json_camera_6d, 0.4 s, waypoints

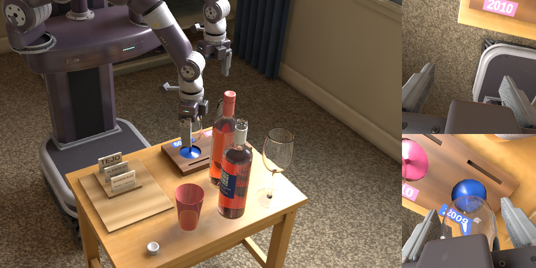R -28 -3 1387, -1 81 59, -28 56 -78, 88. L 35 -192 1516, -5 80 60, -84 29 -46, 94. Base. Camera 1416, 5 -80 -60
{"right": {"position": [-0.028, -0.003, 1.387], "rotation": [0.961, 0.171, -0.217, -0.276, 0.564, -0.778], "gripper": 0.088}, "left": {"position": [0.035, -0.192, 1.516], "rotation": [0.539, 0.530, -0.654, -0.841, 0.292, -0.456], "gripper": 0.094}, "base": [0.000, 0.000, 0.000]}

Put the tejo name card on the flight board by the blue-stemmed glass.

{"right": {"position": [-0.036, -0.017, 1.379], "rotation": [0.961, 0.171, -0.217, -0.276, 0.565, -0.777], "gripper": 0.088}, "left": {"position": [0.035, -0.192, 1.516], "rotation": [0.539, 0.529, -0.655, -0.841, 0.292, -0.455], "gripper": 0.094}, "base": [0.000, 0.000, 0.000]}
